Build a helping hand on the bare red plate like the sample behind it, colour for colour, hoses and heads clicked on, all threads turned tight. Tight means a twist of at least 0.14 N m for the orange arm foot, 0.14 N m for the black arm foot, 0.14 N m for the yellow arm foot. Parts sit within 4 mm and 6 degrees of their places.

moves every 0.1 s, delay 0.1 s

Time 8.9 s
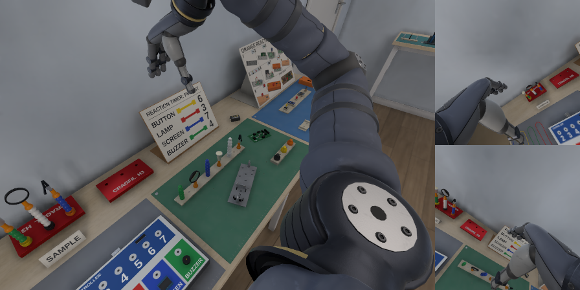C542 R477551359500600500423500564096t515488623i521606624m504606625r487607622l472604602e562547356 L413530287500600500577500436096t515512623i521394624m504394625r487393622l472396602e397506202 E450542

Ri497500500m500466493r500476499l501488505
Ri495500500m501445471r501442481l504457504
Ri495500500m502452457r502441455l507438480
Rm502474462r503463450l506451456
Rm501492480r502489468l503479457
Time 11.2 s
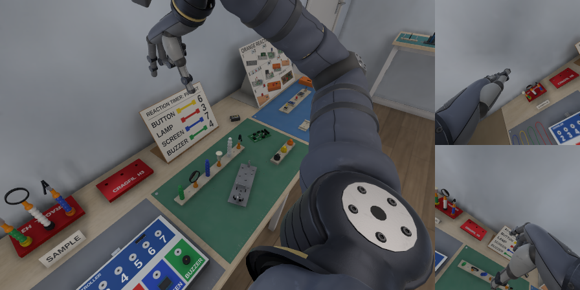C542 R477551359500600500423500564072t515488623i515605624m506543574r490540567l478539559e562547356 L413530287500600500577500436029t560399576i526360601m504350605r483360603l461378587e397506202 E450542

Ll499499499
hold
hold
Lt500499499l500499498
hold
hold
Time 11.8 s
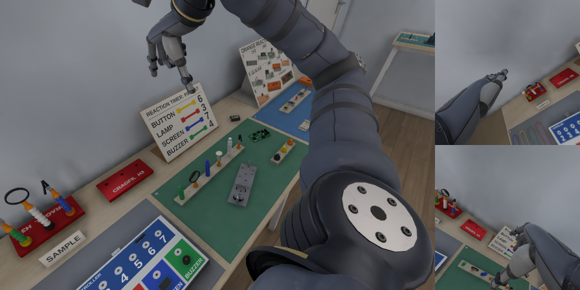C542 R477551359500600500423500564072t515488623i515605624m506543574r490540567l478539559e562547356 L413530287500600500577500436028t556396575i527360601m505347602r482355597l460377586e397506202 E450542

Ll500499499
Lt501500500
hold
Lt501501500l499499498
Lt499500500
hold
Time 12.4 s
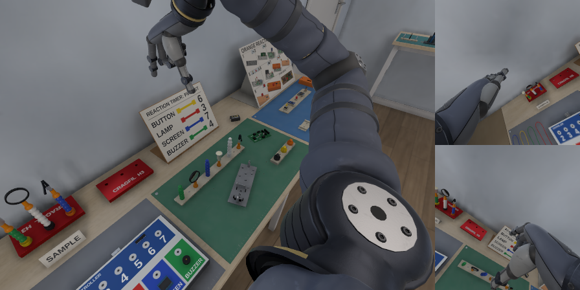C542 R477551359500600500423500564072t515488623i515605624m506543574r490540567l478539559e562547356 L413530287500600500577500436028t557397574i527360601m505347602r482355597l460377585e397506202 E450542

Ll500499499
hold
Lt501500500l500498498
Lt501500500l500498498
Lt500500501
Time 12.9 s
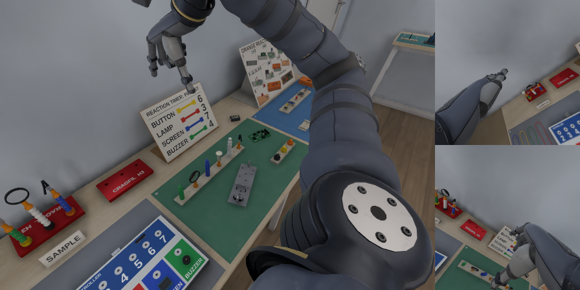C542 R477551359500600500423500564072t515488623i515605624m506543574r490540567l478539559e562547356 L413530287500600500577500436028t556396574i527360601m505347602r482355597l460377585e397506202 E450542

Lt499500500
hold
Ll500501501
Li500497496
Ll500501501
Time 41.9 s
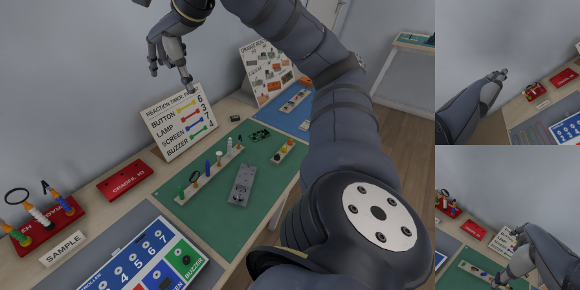C542 R477551359500600500423500564072t515488623i515605624m506543574r490540567l478539559e562547356 L413530287500600500577500436029t556396574i527357597m505347602r482355597l460377585e397506202 E450542

R495512499489504503500t500510502i500484502
R492517499484507505500t500512501i500484501
R491519499479510506500t500513501i500489500
R491519498477511506500i500490499
R491518498477511506500i500488500
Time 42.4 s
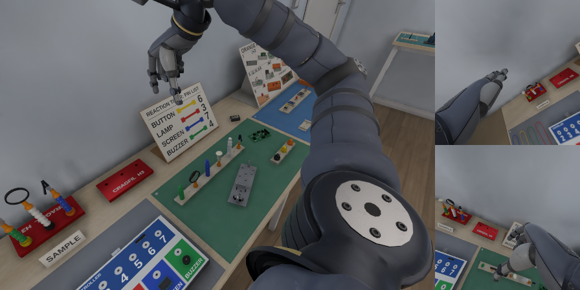C542 R472559357489594468432517572046t515503626i515586625m506543574r490540567l478539559e564551355 L413530287500600500577500436029t556396574i527357597m505347602r482355597l460377585e397506202 E450542

R491515498478512505500t500503498i500488500
R492513499478512505500t500507499i500495500
R492511499478512506500t500510500i500496500
R493509500478513506500t500511500
R494506501478513505500t499500500i500499500
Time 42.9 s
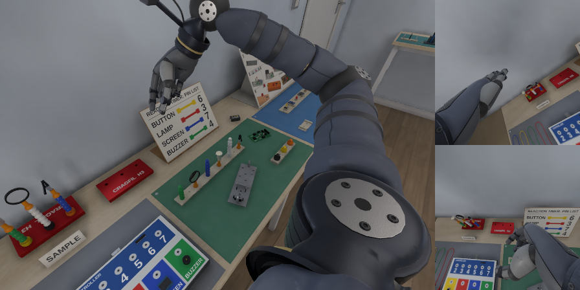C542 R467565355472574439445540574032t515512625i515575625m506543574r490540567l478539559e567553354 L413530287500600500577500436029t556396574i527357597m505347602r482355597l460377585e397506202 E450542

R494504501478513505500t500511499i501486498m500500498r500500498l500500499
R494502503479513506500t500502500i500499500m500501500r500500499l501500500
R495501504479513506500t500505500m500500501
R496499506478513506500m500500501r500500501l500500501
R496497508479513506500
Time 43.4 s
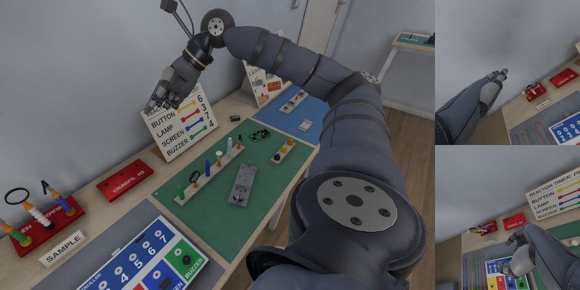C542 R463566356448540424457564564024t515519624i515572625m506544574r490540566l479539559e571556352 L413530287500600500577500436029t556396574i527357597m505347602r482355597l460377585e397506202 E450542

R497495510479513506500
R497494511479513507500
R498493513479514507500
R500493516479514507500
R502492518480514507500
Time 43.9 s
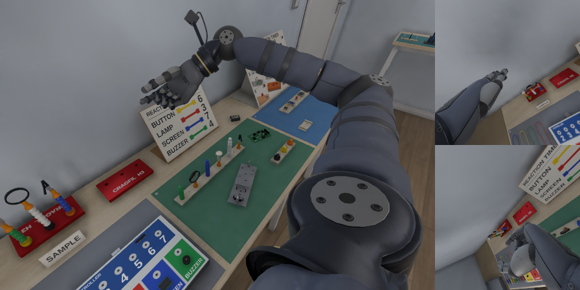C542 R460560364425499434462583541024t515520625i515573625m506543574r490540566l478539560e577556349 L413530287500600500577500436029t556396574i527357597m505347602r482355597l460377585e397506202 E450542

R503492520480514507500
R504492522480514507500
R505492524480514507500
R507493525480515507500
R510494527480515508500
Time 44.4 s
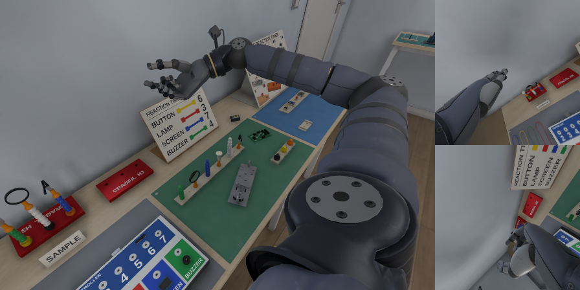C542 R462555376414470460460589520024t515520625i515573625m506543574r490540566l478539560e581555347 L413530287500600500577500436029t556396574i527357597m505347602r482355597l460377585e397506202 E450542

R512495529480515508500
R513496530481515507500
R515498531481515507500
R518499531481516508500
R520501531481516508500
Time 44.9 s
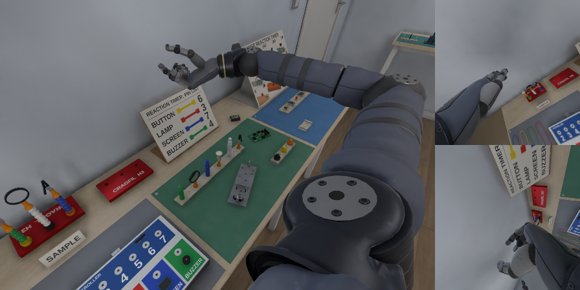C542 R469552395413450501450587499024t515520625i515573625m506543574r490540566l478539560e585553343 L413530287500600500577500436029t556396574i527357597m505347602r482355597l460377585e397506202 E450542

R522503531481516508500
R524505531481516508500
R526507531481516508500
R528509530481516508500e508500494
R529511528481516508500e507500494
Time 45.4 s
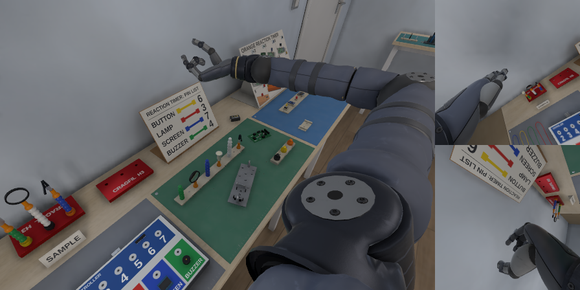C542 R483555414429447546435575486024t515520625i515573625m506543574r490540566l478539560e589551340 L413530287500600500577500436029t556396574i527357597m505347602r482355597l460377585e397506202 E450542

R530512527481516508500e507500494
R531515525481515507500
R532518522481515508500
R533520520480516508500
R533522517480515508500
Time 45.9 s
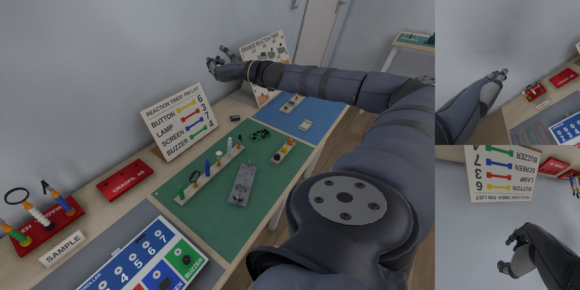C542 R501564430455462581421558483024t515520625i515573625m506543574r490540566l478539560e593551336 L413530287500600500577500436029t556396574i527357597m505347602r482355597l460377585e397506202 E450542

R534523515481515508500
R533524512481515508500
R532526509480514508500
R532528506480514508500
R531530503480514508500
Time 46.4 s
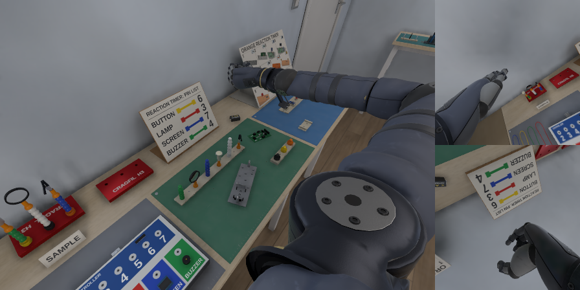C542 R520579438484493598409540488024t515520625i515573625m506543574r490540566l478539560e596552333 L413530287500600500577500436029t556396574i527357597m505347602r482355597l460377585e397506202 E450542

R529529500480514508500
R530530498480515508500
R529530495480515509500
R528530493480514509500
R528529489480514508500
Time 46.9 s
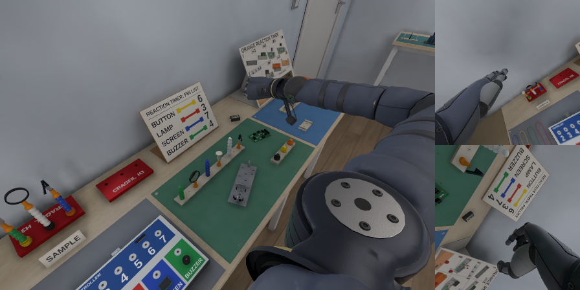C542 R538598437509531595403522502024t515520625i515573625m506543574r490540566l478539560e600554329 L413530287500600500577500436029t556396574i527357597m505347602r482355597l460377585e397506202 E450542

R526528486480514508500
R524528483480513509500
R522528481479513509500e505499493
R519527478479512509500
R515524476480512510500
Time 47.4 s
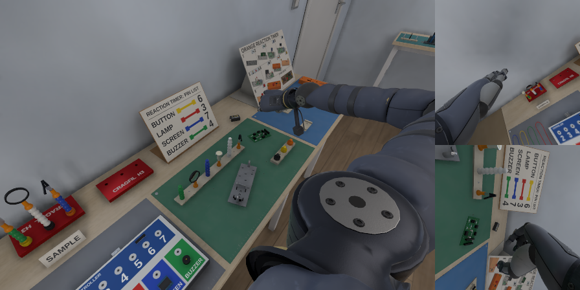C542 R552615427523567571403511521024t515520625i515573625m506543574r490540566l478539560e602552326 L413530287500600500577500436029t556396574i527357597m505347602r482355597l460377585e397506202 E450542

R514523473479512511500
R511521472479511511500
R508518471479510511500
R505516469479510512500
R503513469480510512500
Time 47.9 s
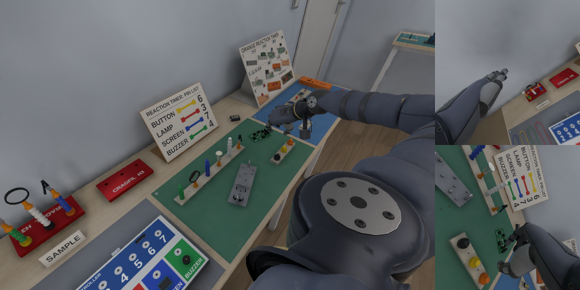C542 R558628410517593533408503539024t515520625i515573625m506543574r490540566l478539560e605552322 L413530287500600500577500436029t556396574i527357597m505347602r482355597l460377585e397506202 E450542

R501511470480509512500
R500508473482507511500
R499505479486506509500
R499503488492503505500
hold
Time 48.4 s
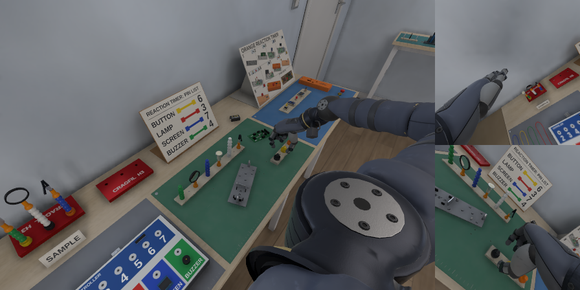C542 R558633395501600501414500551024t515520625i515573625m506543574r490540566l478539560e607553317 L413530287500600500577500436029t556396574i527357597m505347602r482355597l460377585e397506202 E450542

R500500500
R500500500
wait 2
R499508501t500505500i500496500
R498516502t500506500i500495500
R499519502t500506500i500495500
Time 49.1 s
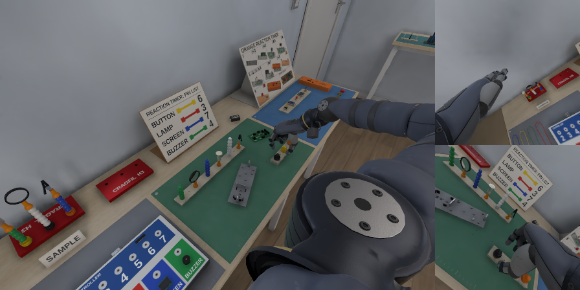C542 R558635394500600500414500551022t515521625i515572625m506543574r490540566l478539560e607554318 L413530287500600500577500436029t556396574i527357597m505347602r482355597l460377585e397506202 E450542

R500519501t500505500i500495500
R499515500t500505500i500495500
R500511499t500505500i500495500
Rt500505500i500495500
Rt500503499i500496499
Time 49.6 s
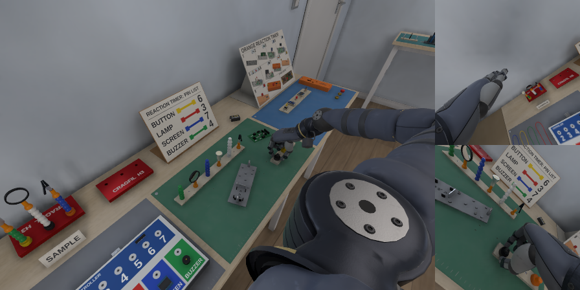C542 R557644395500600500414500551010t515529625i516565626m506543574r490540566l478539560e605557321 L413530287500600500577500436029t556396574i527357597m505347602r482355597l460377585e397506202 E450542

Rt501511496i501488496m500500498r500500498l501500498
R501499500t502519494i503481493m500500497r500500497
R501486500t502521493i504479492m500500497l501500497
R500471500m500500497r500500497
R498461499m500500497r500500497l500500497
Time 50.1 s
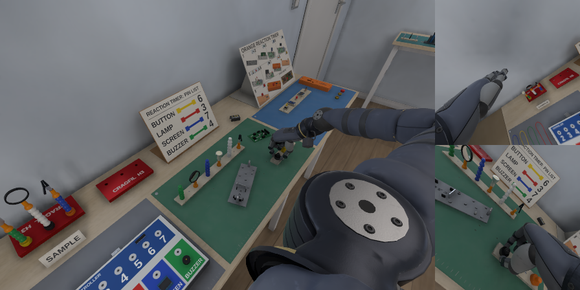C542 R558641395500600500414500551008t515531624i516563625m506544572r490540564l479539558e606556320 L413530287500600500577500436029t556396574i527357597m505347602r482355597l460377585e397506202 E450542

R495458499m500500497
R487460498500499500500m500500497r500500497l500500498
R475466497500497500500m500500497l500501498e500496500
R463478495499496500500m500500497r500500497l500501498e496497507
R453490493500495500500
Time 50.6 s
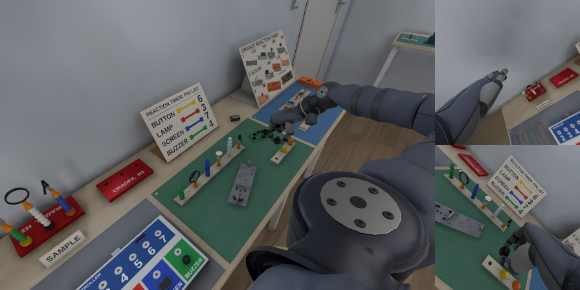C542 R551621394501600500413500549008t515531624i517563625m506544567r491540560l479540554e608551316 L413530287500600500577500436029t556396574i527357597m505347602r482355597l460377585e397506202 E450542

R449499492500494500500m500501497r499501498l500501498
R448501493500494501500
R448503493500494501500
R448503492500494500500t503520493r500501499l500501499
R448503492500494500500
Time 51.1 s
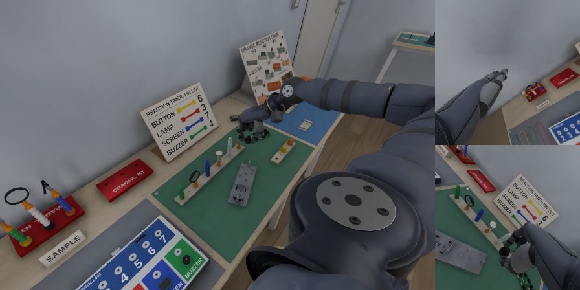C542 R524619390500600500408500540008t515531624i517563625m506545563r490541557l478541552e601550328 L413529287500600500577500436029t556396574i527357597m505347602r482355597l460377585e397506202 E450542

R448502492500494500500
R448502492500494500500r500502499
R448502493500495501500
R449503493500495501500
R449502492500494500500
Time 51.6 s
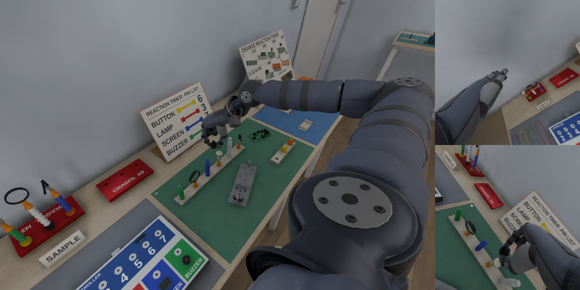C542 R495620385500600500404500529008t515531624i517563625m506545563r490543556l478542551e586554342 L413529287500600500577500436029t556396574i527357597m505347602r482355597l460377585e397506202 E450542

R448502492500494500500
R448502492501494500500e460506522
R448502492501494500500
R448502493500494501500
R449503492500494501500
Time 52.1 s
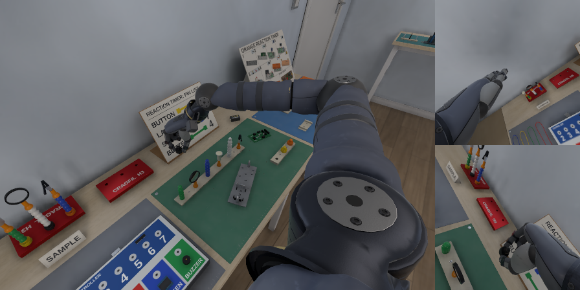C542 R466622380501600500402501518008t515531624i517563625m506545563r490543556l478542551e565559355 L413530287500600500577500436029t556396574i527357597m505347602r482355597l460377585e397506202 E450542

R449503492501494500500
R448502493501495500500
R448502493500495501500
R449504492500494501500e451503502
R452507493500494500500e452504498
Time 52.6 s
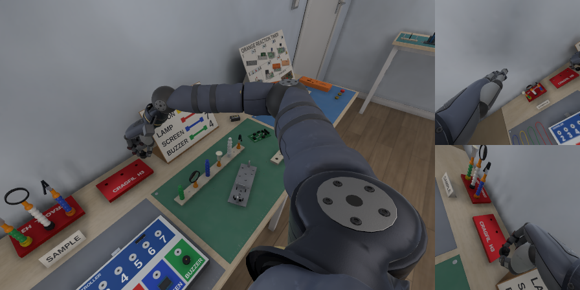C542 R437623376500600500400500507008t515531624i517563625m506545563r490543556l478542551e538564360 L413530287500600500577500436029t556396574i527357597m505347602r482355597l460377585e397506202 E450542

R460514494501496500500t504520493
R470524495501497500500
R483527498
R494525499
R500515500
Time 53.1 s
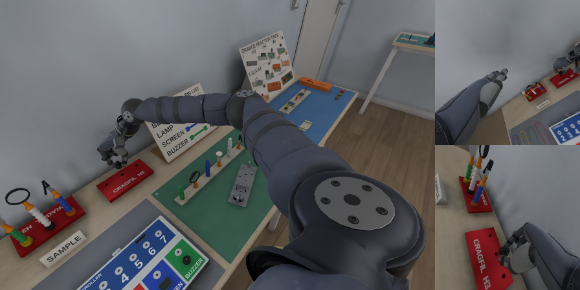C542 R418633373501600500400501499008t517531624i517563625m506545563r490543556l478542551e518570357 L413530287500600500577500436029t556396574i527357597m505347602r482355597l460377585e397506202 E450542

hold
hold
hold
hold
hold
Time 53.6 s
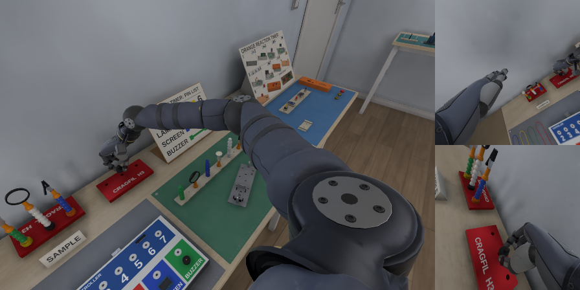C542 R418637373500600500400500500008t517531624i517563625m506545563r490543556l478542551e517572356 L413530287500600500577500436029t556396574i527357597m505347602r482355597l460377585e397506202 E450542

R499505502
R498509503
R498510502
R498509502
R499507501t501520493
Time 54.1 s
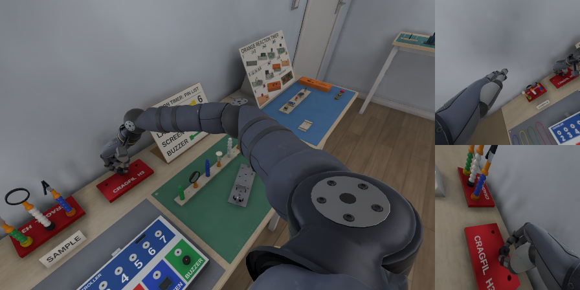C542 R417641374500600500400500500008t517531624i517563625m506545563r490543556l478542551e515574356 L413530287500600500577500436029t556396574i527357597m505347602r482355597l460377585e397506202 E450542

R500506500
R501504499
R501503500500501500500
R500503500500511500500
R500502500500521499500
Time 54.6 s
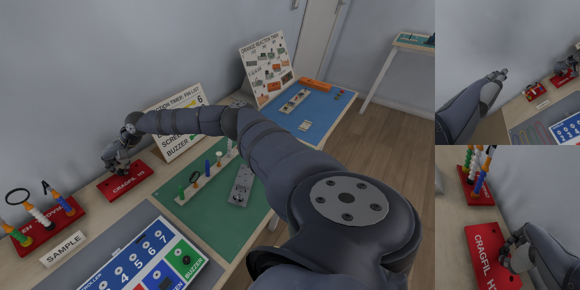C542 R416643374500600500400500506008t517530624i517563625m506545563r490543556l478542551e515575356 L413530287500600500577500436029t556396574i527357597m505347602r482355597l460377585e397506202 E450542

R501502501500527499500
R501502501500531500500e502506500
R501502501500533500500e502519496
R501502500500539500500e494521493
R502502500501543500500
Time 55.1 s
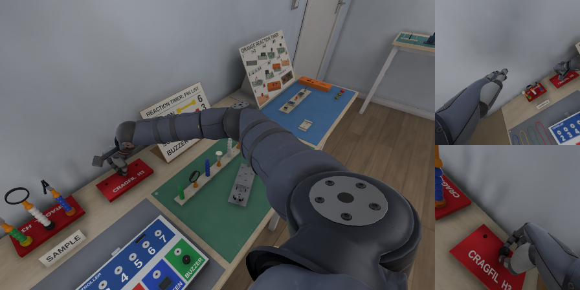C542 R417642374501600499416501555008t516530624i517563625m506545563r490543556l478542551e516576356 L413530287500600500577500436029t556396574i527357597m505347602r482355597l460377585e397506202 E450542

R502503500501537500500
R501503499501528500500
R501503500500516500500
R501503500
R501503500500501499500
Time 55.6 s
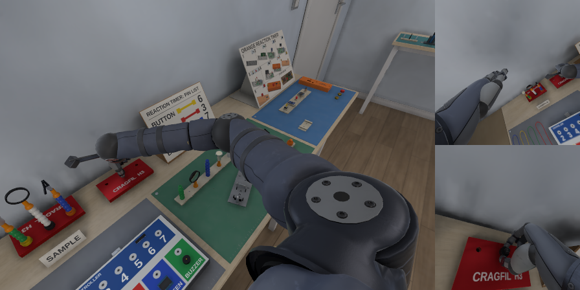C542 R417642374499600500454500589008t516531624i517563625m506545563r490543556l478542551e510581352 L413530287500600500577500436029t556396574i527357597m505347602r482355597l460377585e397506202 E450542

R501503500
hold
hold
R504503497
R506503494
R508503491
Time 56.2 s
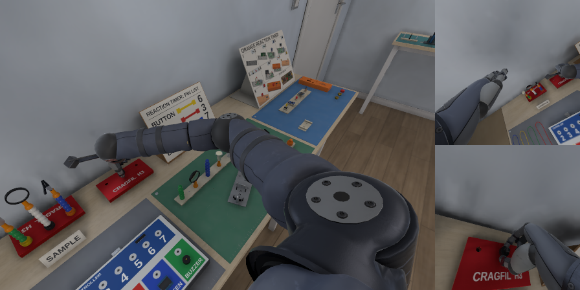C542 R417642373500600501454499589008t516532624i517564625m506545563r490543556l478542551e510581352 L413530287500600500577500436029t556396574i527357597m505347602r482355597l460377585e397506202 E450542

R510503488
R510503487t503517494
R509503488t502515495i502476492
hold
R503503496
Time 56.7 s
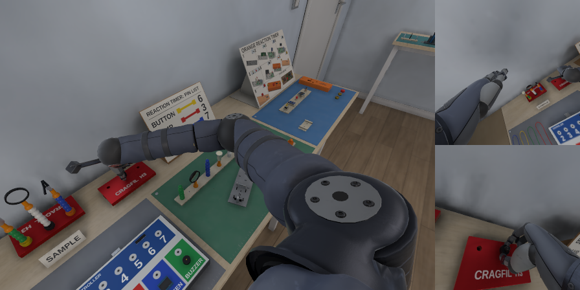C542 R421642369499600501454499589006t518534623i516567626m506545563r490543556l478542551e513582352 L413530287500600500577500436029t556396574i527357597m505347602r482355597l460377585e397506202 E450542

Rt500514495
hold
R502503498
hold
Rt499511497i503482495
R502503498499499499500t500504499i501494499
R502503498499498499500t500499500i500501500
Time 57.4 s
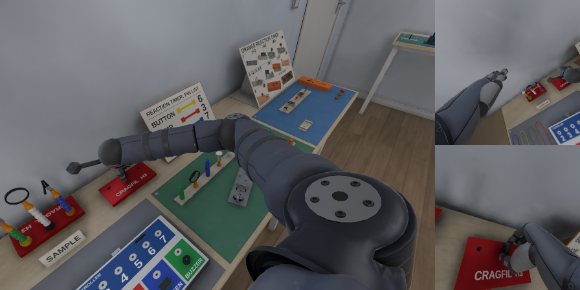C542 R421642369500600501453499588007t518533624i515567626m506545563r490543556l478542551e513582353 L413530287500600500577500436029t556396574i527357597m505347602r482355597l460377585e397506202 E450542

R502503498499498500500t500498500i500502500
R502500499499498500500t500496500i500502500
R501487499t500495500i500503500
R501471500t499490500i500506499m500499505r500498504l501498503e500486505
R504460500t498491500m500498507l500499503e503481507
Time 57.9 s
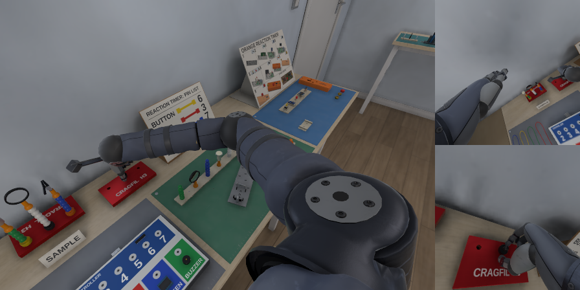C542 R422637368500600500451500587016t518527624i515572626m506544564r490543556l478542551e515579354 L413530287500600500577500436029t556396574i527357597m505347602r482355597l460377585e397506202 E450542

R510457501500501500500t498493501i500502500m500499508r500498507l500499504e509480508
R523464503500503500500i500499500m500500506r500500504l500499502e521482509
R537474506500505499500m500501504r500500503l501497504
R547487507500507499500t499500500r500500502l501498503
R552496508500507500500t499500500r500500502
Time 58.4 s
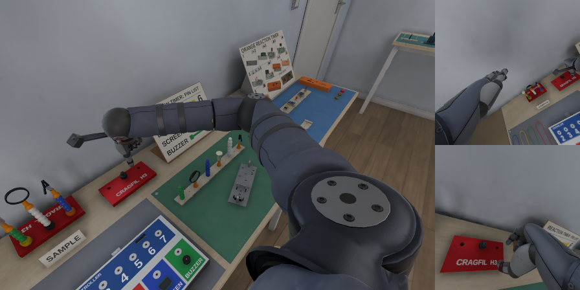C542 R434620370500600500456500590024t516520625i515574625m506543573r490541563l479539557e524571358 L413530287500600500577500436029t556396574i527357597m505347602r482355597l460377585e397506202 E450542

R553500508500507500500m500500501r500500502l500500502
R553501507500507500500r500500502
R553501507499507500500
R553501508499507499500l500501501
R553501508500507499500
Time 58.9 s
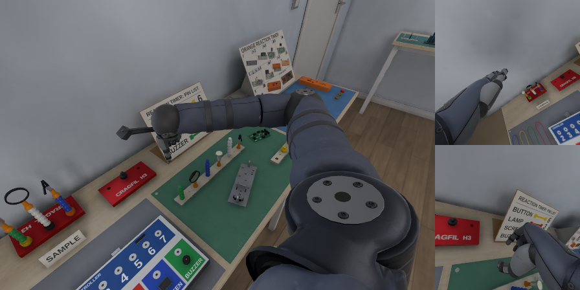C542 R464620375499600500469500595024t515520625i515574625m506543574r490541566l479538559e550568358 L413530287500600500577500436029t556396574i527357597m505347602r482355597l460377585e397506202 E450542

R553501508500507500500
R553501508500507500500
R553501508500508499500
R553501509500508499500
R552501510499507500500
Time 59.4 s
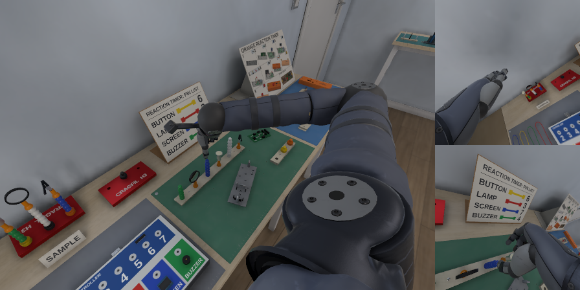C542 R493621380500600501483500599024t515520625i515574625m506543574r490541566l478539560e575560350 L413530287500600500577500436029t556396574i527357597m505347602r482355597l460377585e397506202 E450542

R551501512499507500500
R551501515500508500500
R551501518500509500500e525484476
R550501520500509499500
R549501522500508500500
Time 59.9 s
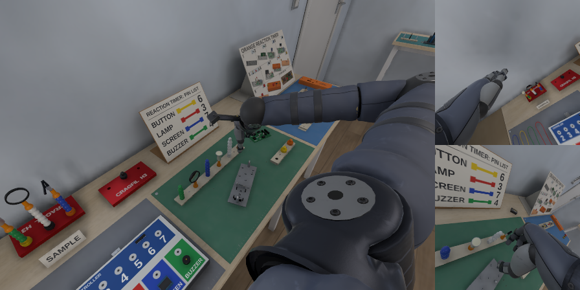C542 R522622388500600500498500600024t515520625i515574625m506543574r490541566l478539560e593549336 L413530287500600500577500436029t556396574i527357597m505347602r482355597l460377585e397506202 E450542

R549502523500508500500
R548501524500509500500
R548501523500509499500
R548501523501509499500
R548502524501509500500e505498493
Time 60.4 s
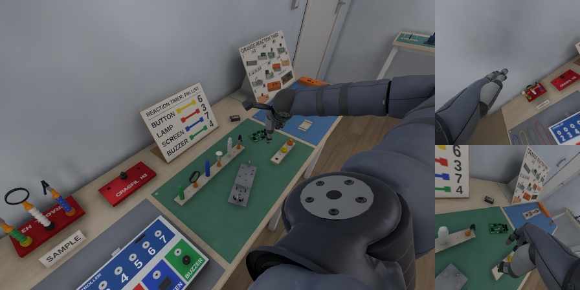C542 R549622402500600500515500599024t515520625i515574625m506543574r490541566l478539560e600543327 L413530287500600500577500436029t556396574i527357597m505347602r482355597l460377585e397506202 E450542

R547503523500509500500e503501496
R545505522500508500500
R539513519500507500500
R530522515501506500500
R517526509501503499500
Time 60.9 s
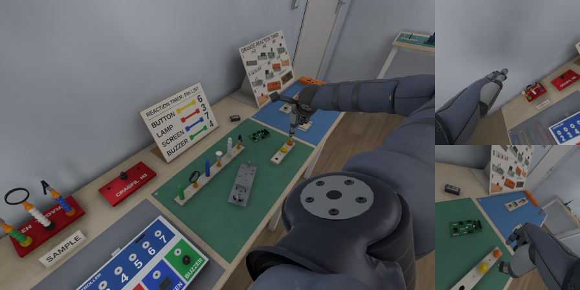C542 R572627414499600500530501596024t515520625i515574625m506543574r490541566l478539560e601543326 L413530287500600500577500436029t556396574i527357597m505347602r482355597l460377585e397506202 E450542

R506525503500501499500
R500515500
R500504499
R500500499
hold
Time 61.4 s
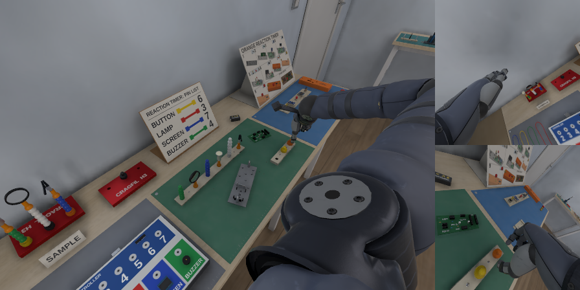C542 R576636415500600500531500595024t515520625i515574625m506543574r490541566l478539560e598545330 L413530287500600500577500436029t556396574i527357597m505347602r482355597l460377585e397506202 E450542

hold
hold
R498506501t500505500i500496500
R497512501
R497515501t500505500i500496500
R499515501t500505500i500496500
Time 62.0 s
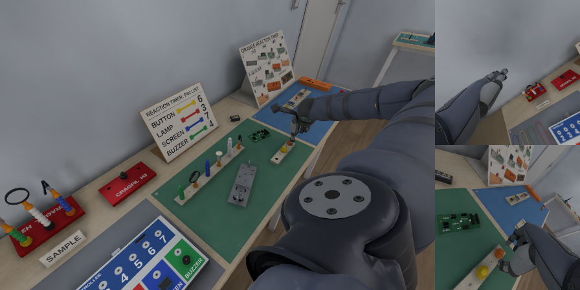C542 R575638416500600500531500595019t515524625i515571625m506543574r490541566l478539560e597546331 L413530287500600500577500436029t556396574i527357597m505347602r482355597l460377585e397506202 E450542

R499513500t500505500i500496500
R500508500t500505500i500496500
R500504500t500504500i500496500
Rt500505500i500496500
Rt500506500i500498500
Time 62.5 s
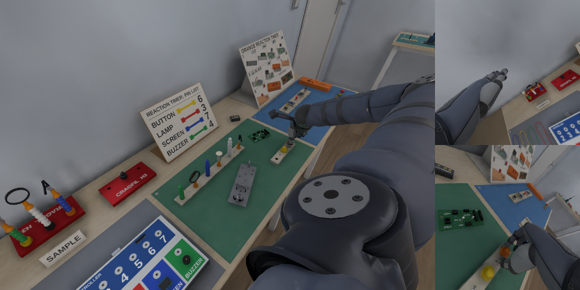C542 R574644416500600500531500595011t515529625i515566625m506543574r490541566l478539560e595548334 L413530287500600500577500436029t556396574i527357597m505347602r482355597l460377585e397506202 E450542

Rt501508497i501493498m500500499r500500499l500500499
Rt501516495i502486496m500500497r500500497l501500497
R501501500t502522492i503480493
R499487499m500500497r500500497l501501497
R495473496500498500500i503480493m500500497r500500497l501500497
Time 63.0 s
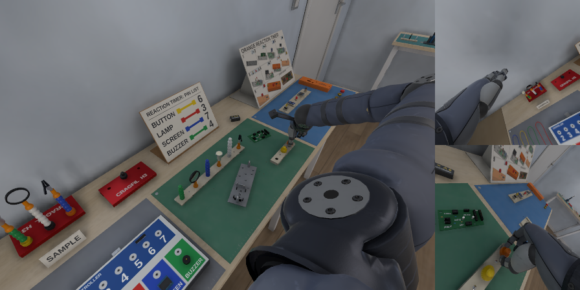C542 R574644416500600500531500595007t515532624i515564625m506544572r490541564l479539557e595548334 L413530287500600500577500436029t556396574i527357597m505347602r482355597l460377585e397506202 E450542

R484468487500492500500m500500497l500500498
R473472477500486500500m500500497r500500497l500500498e513489481
R466482472500483500500e511492483
R463491471500482500500m500500497r500500497l500501498
R462495470500482500500
